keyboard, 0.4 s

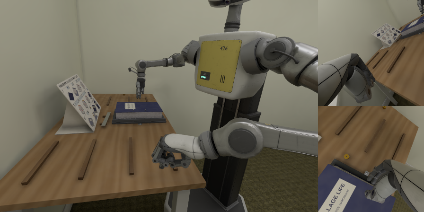R -140 309 1171, 5 75 -65, -6 66 75, 26, tips 15 31 134, 25 74 135, 7 73 135, -11 44 71. L 28 308 382, -35 93 13, 86 38 -33, 0, tips 22 -47 87, 19 -52 134, 6 -47 80, -11 -43 72. Base. Camera 1180, 2 31 95, 100 -6 0

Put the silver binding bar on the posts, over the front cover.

R> a17 r15 w6 i1 x3 index 0 -2 0 middle 1 -2 0
